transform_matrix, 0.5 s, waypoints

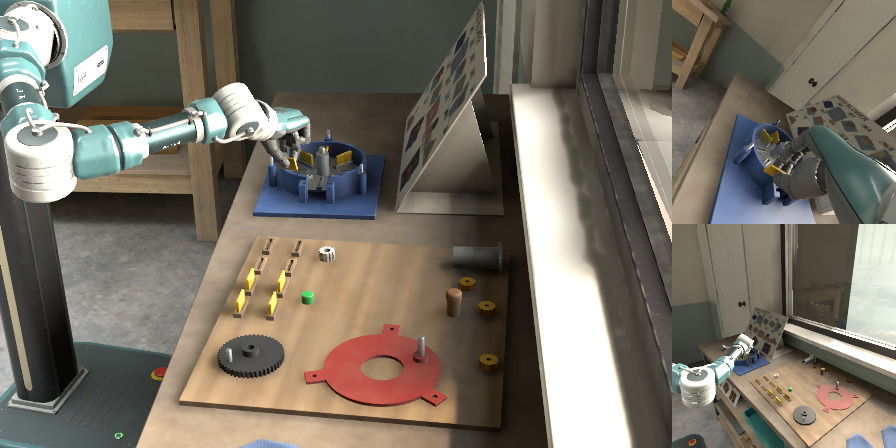R 509 -44 94, 10 31 -95, 18 93 32, 0, tips 15 39 125, 24 53 126, 7 54 125, -10 42 56, -22 42 51. Base. Camera 1097 -1705 906, -25 84 -47, 96 27 -3
matrix: -0.978 0.183 0.097 0.509 0.204 0.929 0.309 -0.044 -0.033 0.322 -0.946 0.094; gripper: 0.000; thumb: 0.015 0.039 0.125; index: 0.024 0.053 0.126; middle: 0.007 0.054 0.125; ring: -0.010 0.042 0.056; little: -0.022 0.042 0.051
base: 0.000 0.000 0.000

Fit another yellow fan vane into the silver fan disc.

matrix: -0.972 -0.203 0.117 0.500 -0.140 0.904 0.403 0.030 -0.188 0.375 -0.908 0.082; thumb: 0.016 0.048 0.122; index: 0.023 0.048 0.124; middle: 0.006 0.051 0.123; ring: -0.011 0.042 0.057; little: -0.021 0.041 0.051
base: 0.000 -0.001 0.001
